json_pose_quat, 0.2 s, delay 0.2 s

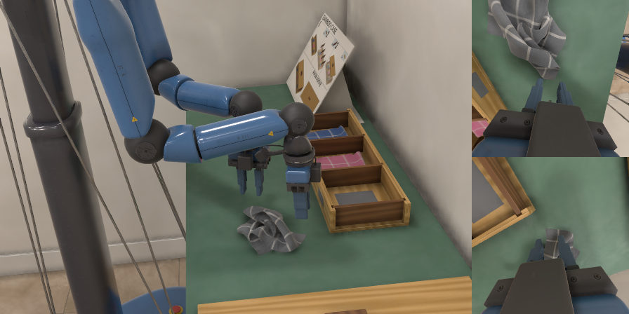R 456 -226 83, 4 -3 -100, -29 -96 2, 31. L 349 -103 75, 0 0 -100, -94 33 0, 31. Base. Camera 277 -1322 825, 3 88 -47, 100 -7 -7
{"right": {"position": [0.456, -0.226, 0.083], "rotation": [0.014, 0.989, -0.145, 0.021], "gripper": 0.031}, "left": {"position": [0.349, -0.103, 0.075], "rotation": [0.000, 0.577, -0.817, -0.002], "gripper": 0.031}, "base": [0.000, 0.000, 0.000]}

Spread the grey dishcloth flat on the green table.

{"right": {"position": [0.445, -0.229, 0.075], "rotation": [0.000, 0.975, -0.222, 0.001]}}
